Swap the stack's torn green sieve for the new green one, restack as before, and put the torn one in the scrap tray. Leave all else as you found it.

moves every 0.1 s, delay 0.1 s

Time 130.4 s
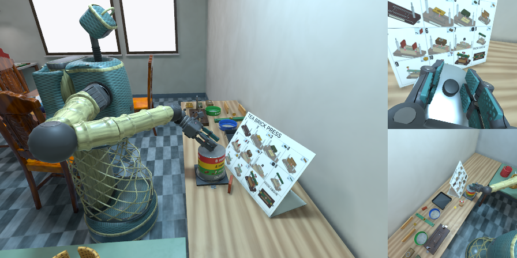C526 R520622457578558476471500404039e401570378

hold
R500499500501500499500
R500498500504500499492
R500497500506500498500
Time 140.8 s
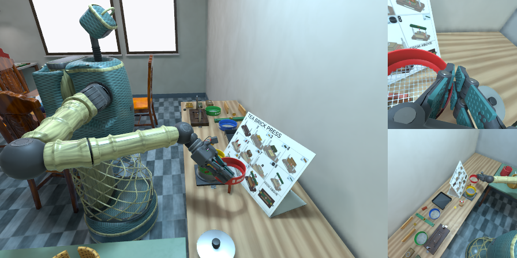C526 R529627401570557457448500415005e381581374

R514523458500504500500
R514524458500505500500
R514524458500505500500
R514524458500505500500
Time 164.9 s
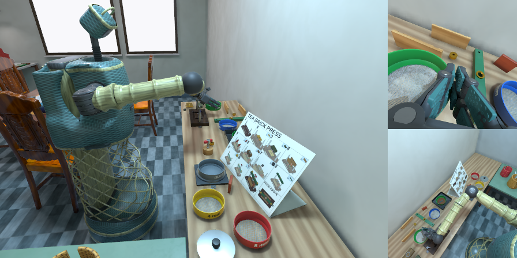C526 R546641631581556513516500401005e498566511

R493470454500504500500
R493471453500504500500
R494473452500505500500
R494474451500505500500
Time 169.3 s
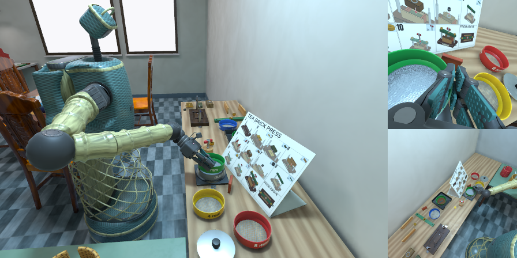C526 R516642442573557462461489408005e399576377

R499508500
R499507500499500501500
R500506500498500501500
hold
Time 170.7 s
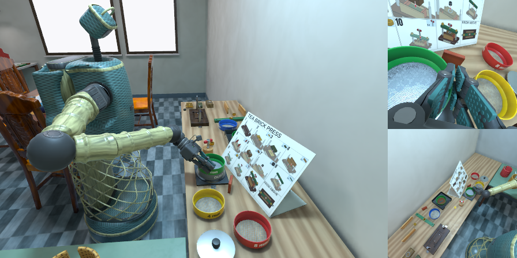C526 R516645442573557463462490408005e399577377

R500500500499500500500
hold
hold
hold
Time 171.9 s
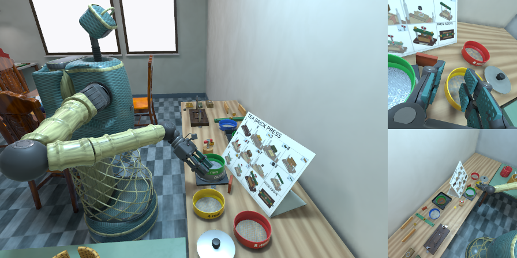C526 R509636425570557457452493413038e381583373

R481514454503509498500
R481515455503509498500
R483513461503508499500
R487509471502506499500
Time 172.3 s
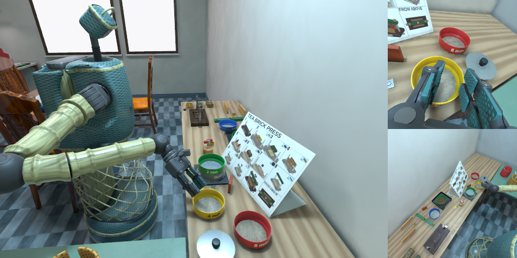C526 R500643405565558451440499420038e362593373

R493505483
R497502494500502500500
hold
hold
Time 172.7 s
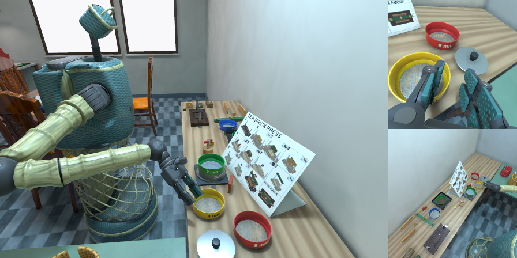C526 R497645398563558449437501423038e354598374

hold
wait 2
R501499501
hold
hold
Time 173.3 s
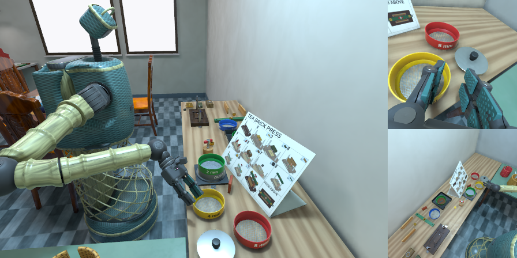C526 R497645398563558449436500423038e355597374

R501501500
R507509495
R514519490
R516523489
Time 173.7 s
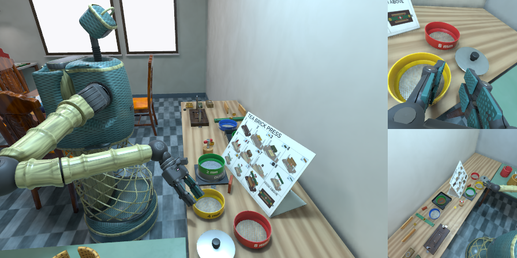C526 R499647397563558449436500423038e356597374

R515521489499499500482
R509514493
R504507497
R501502500
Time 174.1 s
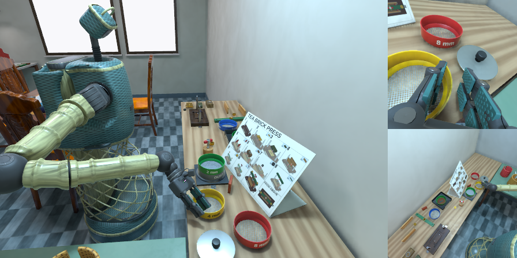C526 R505656392563558449437500422022e363593373

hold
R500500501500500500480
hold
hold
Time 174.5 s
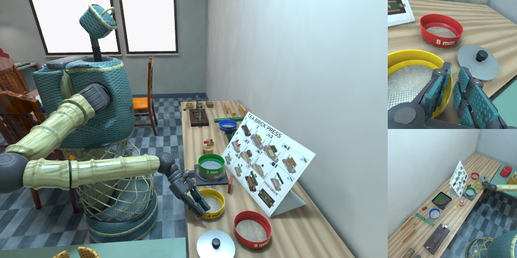C526 R505657392563558449437500422008e363593373

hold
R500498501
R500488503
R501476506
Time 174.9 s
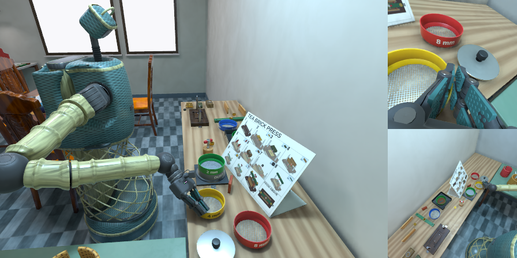C526 R505657392563558449437499422005e363593373

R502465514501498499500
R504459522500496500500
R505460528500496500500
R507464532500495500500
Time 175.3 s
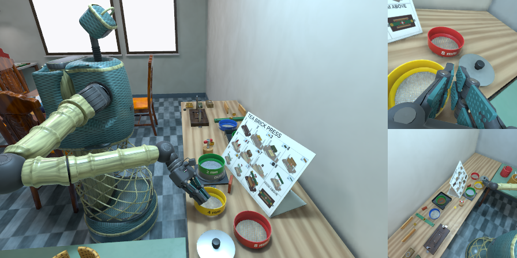C526 R506643398565558451440500420006e362593373

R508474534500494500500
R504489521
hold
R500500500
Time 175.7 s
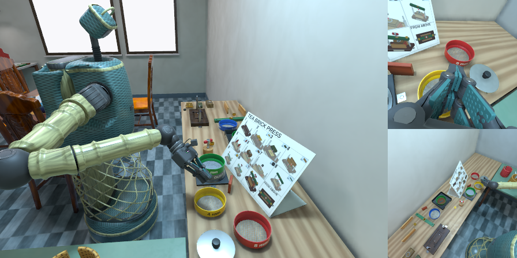C526 R509632410568558455445500417000e368589373

R499500500500500500538
R495505497500501500500
R490512491500503500500
R484520484500504500500
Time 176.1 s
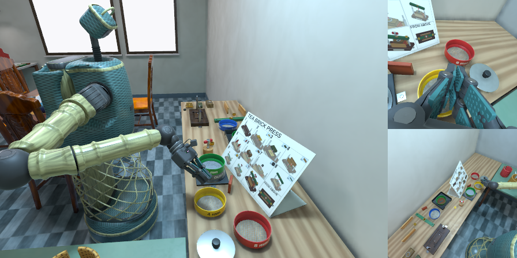C526 R508633409567558455444500417012e367590373

R480526481500505500500
R482523483499504500500
R488515489499503500500
R493508495500502500500
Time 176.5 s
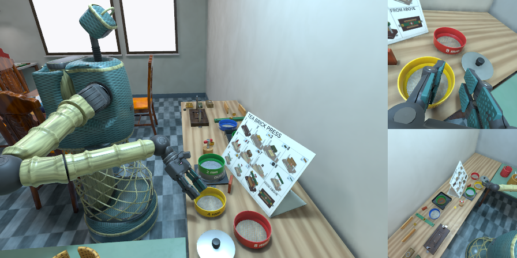C526 R500643402565558451439500421038e358596374

hold
hold
hold
R508510494
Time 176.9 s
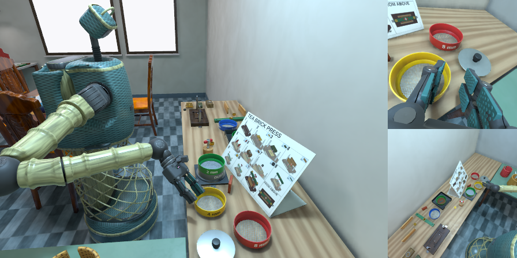C526 R499645401564558449438500422038e357597374

R515520488
R517523487
R515521489500500500482
R509514493
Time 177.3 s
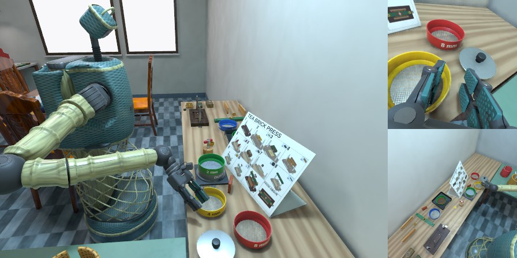C526 R504652396564558449438500422038e362594373

R504508497
hold
R500500500
R500500501500500500480
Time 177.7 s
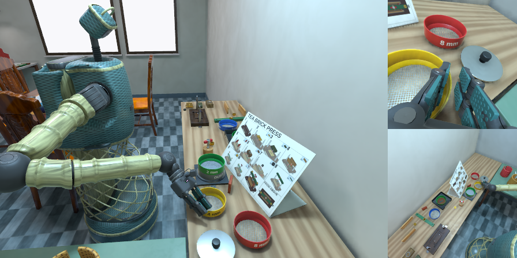C526 R506657394564558449438500422020e365592373

hold
hold
R499499500
R499497501
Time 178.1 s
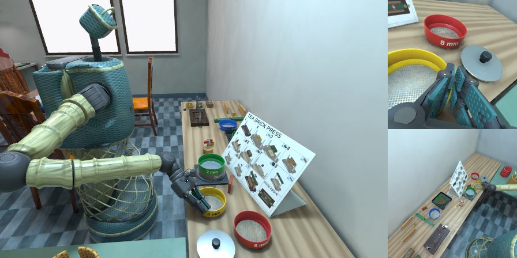C526 R507657394564558449438500422005e365592373

R500488502
R501476505
R502465512500498499500
R503459520500497499500
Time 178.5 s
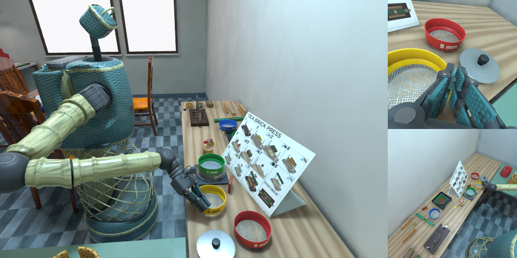C526 R507652395564558449438500422005e364593373

R505459526500496500500
R506463530500496500500
R507472537500494500500
R508481542500493499500
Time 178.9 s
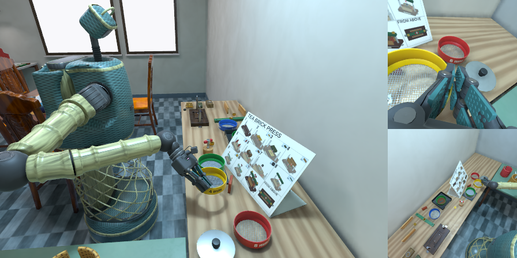C526 R509635405566558453443499418005e367591373

R509490546501492499500
R509497547501492500500
R509500548500492500500
R508500545500492500500
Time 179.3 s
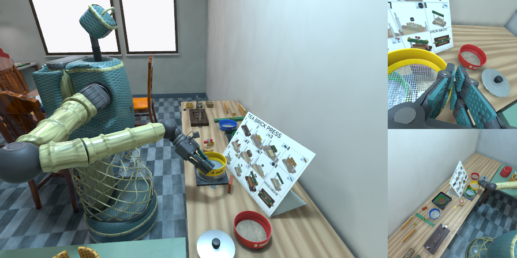C526 R513630425572558461452500412005e378583373

R506499537501493500500
R504499525501496500500
R502499513501498500500
hold
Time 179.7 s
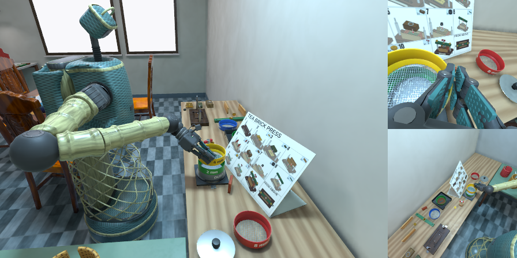C526 R516630440575558468461500408005e390575375

hold
hold
hold
R500503502496500502500
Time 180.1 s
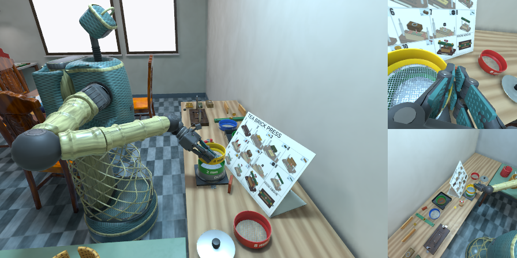C526 R516630441575558469461500408005e390575375

R500507502493500503500
R501508503494500503500e515497504
R501507502496500502500
R500507502
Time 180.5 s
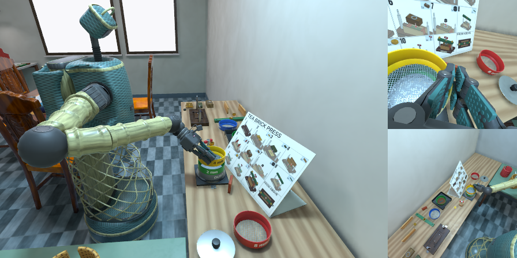C526 R517633442573558464462491408005e395573376

R500507502
R499507501
R499508499
R500507499
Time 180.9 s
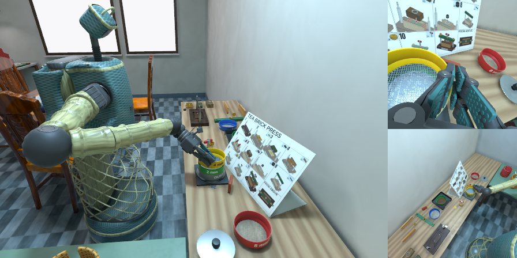C526 R516636442573558464461491408005e397573377

R500506499498500501500
R500504500
hold
hold
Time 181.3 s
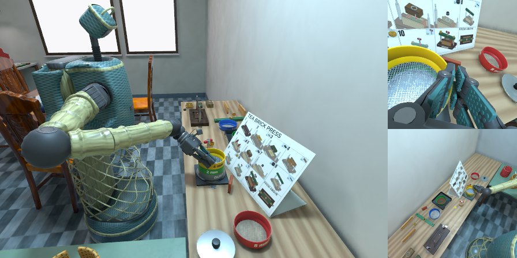C526 R516638442573559464462491408005e397574376

R500500500500500500500
hold
hold
hold
R500499501500500500500
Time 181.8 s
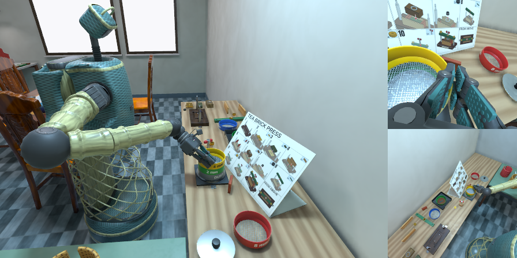C526 R516638442573559465462492408005e396574376

hold
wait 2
R500499501500500500500
hold
hold
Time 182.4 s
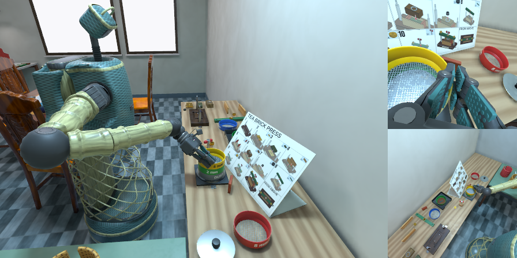C526 R516638442573559465462493408005e396574376

hold
R500500501499500500516
hold
hold
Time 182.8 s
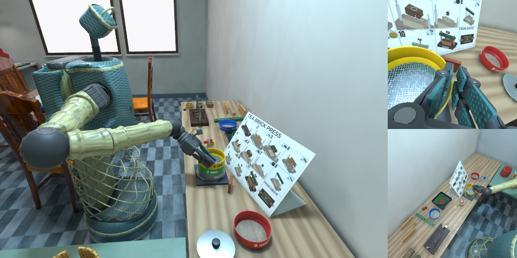C526 R516638442573559465462493408019e396574376

hold
R500498500499500500500
R500490500496500501500
R500481499496500501516
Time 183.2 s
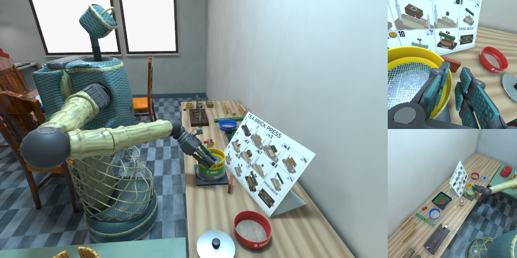C526 R516637442572559464462491408022e396574376

R503475489499502500500
R506474476501503499500
R509485464501504498500
R511500456501505498500
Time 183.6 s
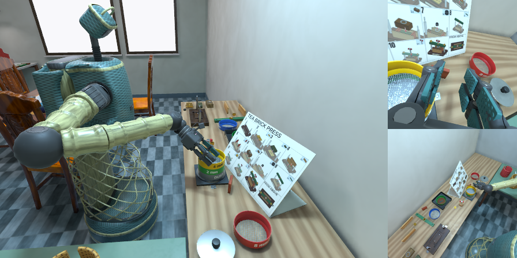C526 R518627434572558461459490409038e392573376

R512509453502505499500
R512512453502505499500
R511513454501506498500
R511513455501506498500
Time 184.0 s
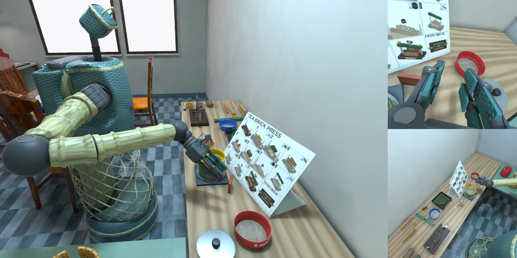C526 R523631413569558457452493413038e384579374

R511514455501505498500
R511514454501505498500
R512514454501505498500
R512513455502506498500
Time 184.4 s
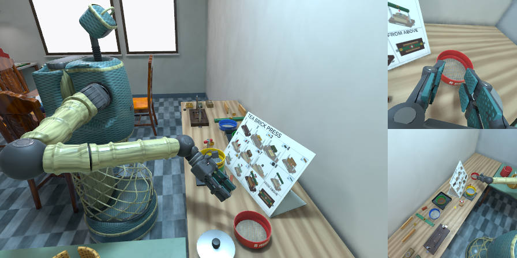C526 R528637392567557453445496417038e381581373

R511513456502506499500
R511512457501505499500
R509510465501504498500
R506507475501503499500
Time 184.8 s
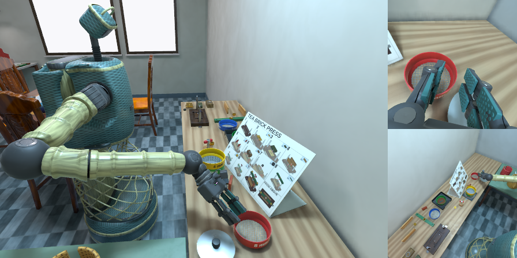C526 R533643373564557449438499421038e382581374

R503503487
hold
hold
hold
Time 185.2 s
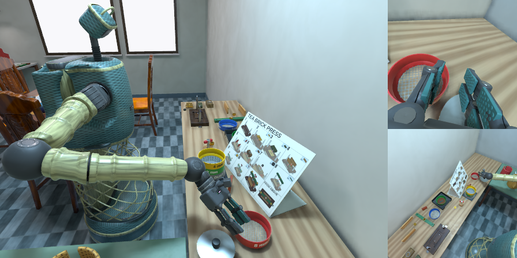C526 R534645367564557448437500423038e383581374

hold
hold
hold
R500499503
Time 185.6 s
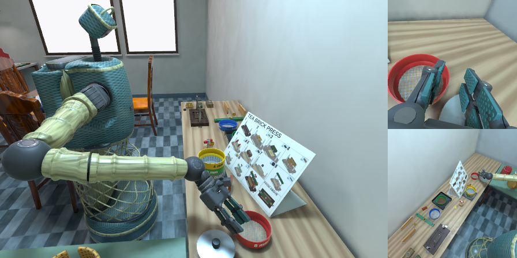C526 R534645367564557448437500423038e384581374

hold
hold
hold
R506511494
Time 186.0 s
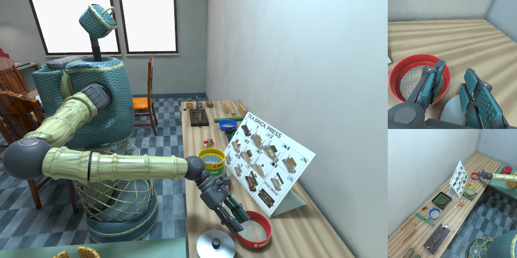C526 R534645368564557448437500423038e384581374

R513522489
R517525487
R515523489499500499482
R509514494499500499500
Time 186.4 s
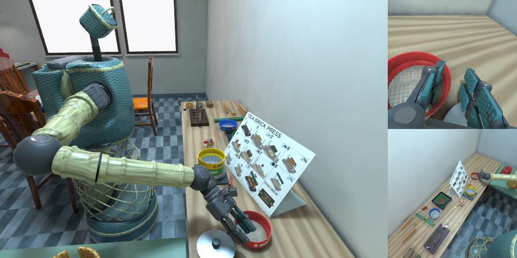C526 R540654363564557448437500423038e390579375

R504507498
R501502501
hold
hold
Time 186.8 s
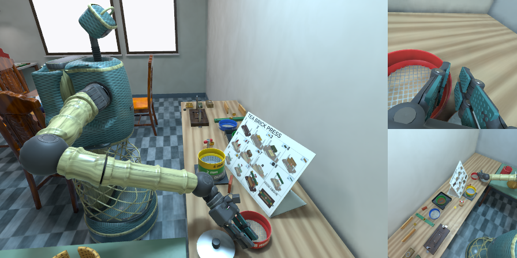C526 R541657362564556448437500423020e395578376

R500498502500500500480
hold
hold
hold
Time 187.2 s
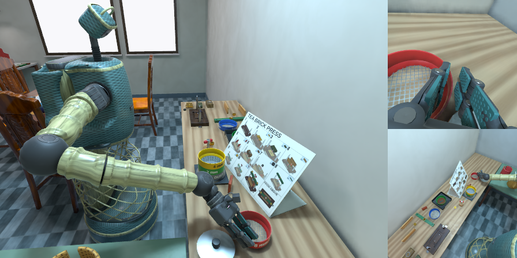C526 R541657362564557448437500423020e395578376

hold
hold
hold
hold
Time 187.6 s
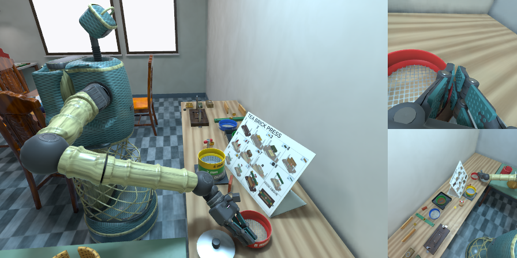C526 R541657362564556448437500423006e395578376

R500498500
R499487502
R497473506
R493466520500498500500
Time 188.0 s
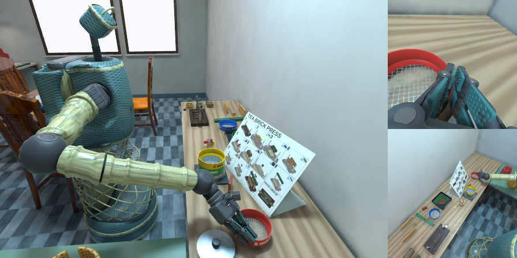C526 R541654363564557448437500423005e394578375

R489465535500496500500
R486468544500496500500
R485471548500495500500
R486472549500495499500
